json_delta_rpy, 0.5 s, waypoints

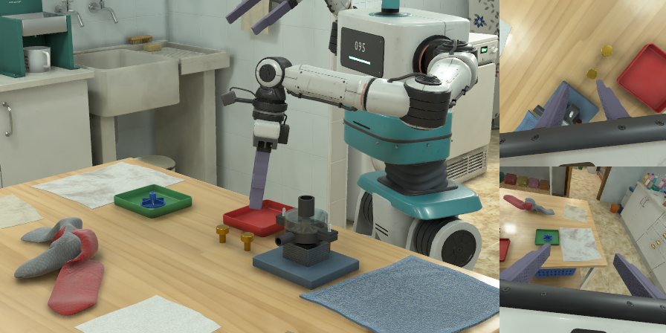R 300 -361 394, 84 7 -54, 14 -98 10, 128. L 519 246 119, 17 2 -99, -38 -92 -8, 56. Base. Camera 1131 1721 668, -36 -89 -29, -93 38 -1

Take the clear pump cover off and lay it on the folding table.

{"right": {"position": {"x": -0.3, "y": -0.2, "z": 0.4}}, "left": {"position": {"x": -50.7, "y": 92.2, "z": 67.3}, "rotation": {"roll": -8.2, "pitch": -12.1, "yaw": 30.8}}, "base": {"forward": -0.1, "left": 0.0, "turn_left": 0.0}}
